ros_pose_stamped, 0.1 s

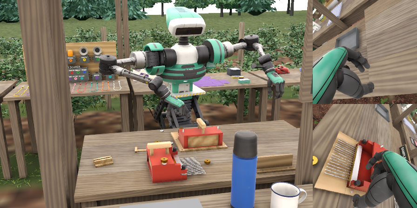R 418 -226 953, 4 1 -100, 44 90 3, 44, tips 15 5 122, 15 84 119, 6 44 74, -10 40 66, -21 39 60. L 432 378 1008, 0 1 -100, -100 -8 0, 32, tips 15 -23 124, 24 -70 126, 6 -70 125, -10 -40 66, -21 -39 59. Base. Camera 1879 -911 1505, -90 35 -28, 37 93 -3
right_pose: {position: {x: 0.4178, y: -0.2260, z: 0.9530}, orientation: {x: 0.229, y: 0.973, z: 0.009, w: 0.019}}
right_gripper: {position: 0.0436}
right_thumb: {thumb_x: 0.0152, thumb_y: 0.0055, thumb_z: 0.1223}
right_index: {index_x: 0.0150, index_y: 0.0844, index_z: 0.1191}
right_middle: {middle_x: 0.0065, middle_y: 0.0437, middle_z: 0.0741}
right_ring: {ring_x: -0.0101, ring_y: 0.0400, ring_z: 0.0660}
right_little: {little_x: -0.0214, little_y: 0.0391, little_z: 0.0596}
left_pose: {position: {x: 0.4316, y: 0.3776, z: 1.0083}, orientation: {x: -0.735, y: 0.678, z: 0.005, w: 0.005}}
left_gripper: {position: 0.0319}
left_thumb: {thumb_x: 0.0150, thumb_y: -0.0231, thumb_z: 0.1244}
left_index: {index_x: 0.0241, index_y: -0.0702, index_z: 0.1258}
left_middle: {middle_x: 0.0061, middle_y: -0.0699, middle_z: 0.1250}
left_ring: {ring_x: -0.0100, ring_y: -0.0402, ring_z: 0.0656}
left_little: {little_x: -0.0211, little_y: -0.0389, little_z: 0.0593}
base: {forward: 0.0000, left: 0.0000, turn_left: 0.000}

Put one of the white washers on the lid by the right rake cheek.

right_pose: {position: {x: 0.3950, y: -0.2316, z: 0.9411}, orientation: {x: 0.209, y: 0.978, z: 0.005, w: 0.013}}
right_gripper: {position: 0.0290}
right_thumb: {thumb_x: 0.0162, thumb_y: 0.0156, thumb_z: 0.1064}
right_index: {index_x: 0.0166, index_y: 0.0737, index_z: 0.1072}
right_middle: {middle_x: 0.0065, middle_y: 0.0438, middle_z: 0.0733}
right_ring: {ring_x: -0.0099, ring_y: 0.0400, ring_z: 0.0659}
right_little: {little_x: -0.0210, little_y: 0.0392, little_z: 0.0591}
left_pose: {position: {x: 0.4317, y: 0.3778, z: 1.0082}, orientation: {x: -0.735, y: 0.678, z: 0.006, w: 0.005}}
left_gripper: {position: 0.0318}
left_thumb: {thumb_x: 0.0153, thumb_y: -0.0226, thumb_z: 0.1243}
left_index: {index_x: 0.0241, index_y: -0.0711, index_z: 0.1250}
left_middle: {middle_x: 0.0061, middle_y: -0.0706, middle_z: 0.1250}
left_ring: {ring_x: -0.0100, ring_y: -0.0404, ring_z: 0.0654}
left_little: {little_x: -0.0207, little_y: -0.0389, little_z: 0.0592}
base: {forward: 0.0000, left: -0.0001, turn_left: 0.000}
